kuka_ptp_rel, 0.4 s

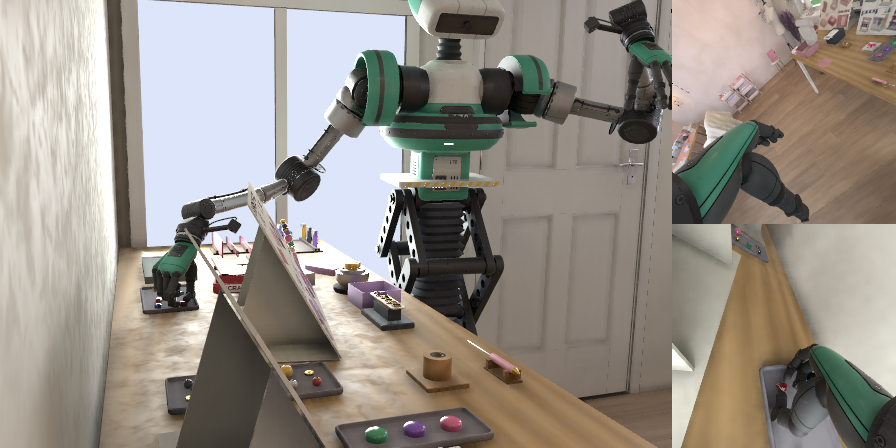R joints -18 31 48 74 50 -49 -24, 255 -689 2, 1 0 -100, 85 -52 1, 9, tips 18 30 107, 18 64 108, 6 44 74, -10 40 66, -22 39 59. L joints 55 59 -18 123 65 -107 38, 434 275 439, 0 0 -100, -100 0 0, 96, tips 15 12 123, 21 -106 124, 4 -106 125, -13 -107 122, -28 -104 102. Torso joints 339. Base. Camera 1620 -643 391, -97 21 -15, 21 98 1

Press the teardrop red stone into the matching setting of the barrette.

R: GRIP(1.7)
R: SET_thumb({thumb_x -0.1, thumb_y 5.1, thumb_z 0.0})
R: SET_index({index_x 0.0, index_y -5.0, index_z 0.1})
